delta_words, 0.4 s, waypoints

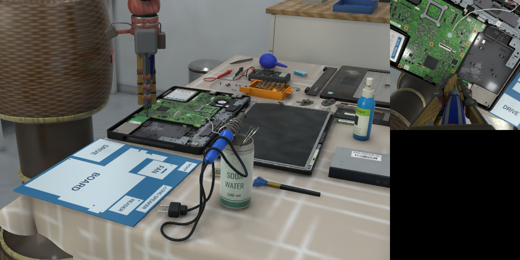R -116 394 1136, 0 100 0, 12 0 -99, 11. Base. Camera 457, 0 39 92, 100 -1 0

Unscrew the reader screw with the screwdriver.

R down 1 away 2 ccw 52 close 9 B500500500
